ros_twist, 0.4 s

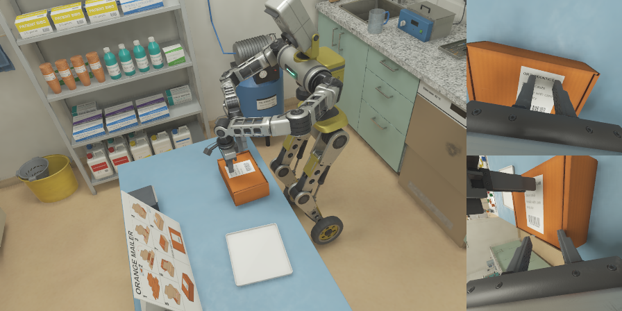R 438 160 109, 15 78 -61, 17 -63 -76, 44. L 531 234 95, 0 0 -100, -6 -100 0, 30. Base. Camera 824 1340 1165, -21 -72 -66, -92 37 -11

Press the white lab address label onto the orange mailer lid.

right_twist: {linear: {x: -0.023, y: -0.056, z: 0.072}, angular: {x: -0.18, y: 0.01, z: -0.04}}
right_gripper: {position: 0.044}
left_twist: {linear: {x: -0.016, y: 0.136, z: 0.088}, angular: {x: -0.06, y: 0.00, z: 0.04}}
left_gripper: {position: 0.030}
cmd_vel: {linear: {x: 0.000, y: 0.000}, angular: {z: 0.000}}
